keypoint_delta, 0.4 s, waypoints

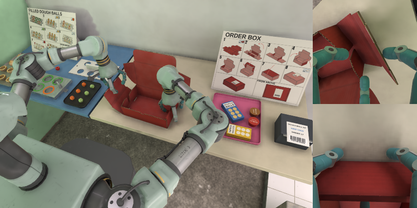R 22 773 606, 9 100 -3, -79 5 -61, 79, tips 0 -48 147, 41 24 146, -41 23 145. L -260 681 714, 14 99 -6, -91 16 39, 61, tips 0 40 141, 32 -19 140, -32 -19 141. Base. Camera 1593, -6 76 65, 100 8 0

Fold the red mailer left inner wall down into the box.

R496519502523496503496501484t500500500i500499500m475504502 L451484522528504487531480486t500498500i501499500m499499500 B500500500
